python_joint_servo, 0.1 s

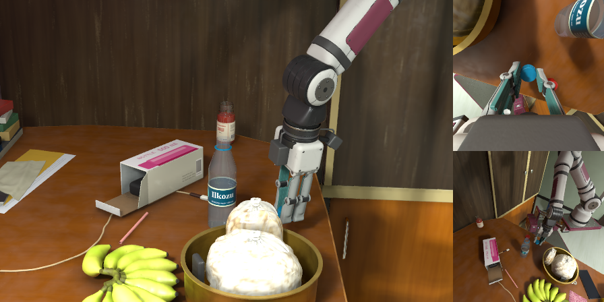R joints -71 -46 -126 123 -70 42 9, 468 -423 63, -1 -13 -99, -28 -95 13, 29. Torso joints 353. Camera 1300 305 632, -63 -67 -39, -74 68 2
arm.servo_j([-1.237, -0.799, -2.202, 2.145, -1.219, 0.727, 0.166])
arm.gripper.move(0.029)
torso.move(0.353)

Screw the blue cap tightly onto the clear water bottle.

arm.servo_j([-1.214, -0.699, -2.150, 2.216, -1.356, 0.688, 0.045])
arm.gripper.move(0.020)
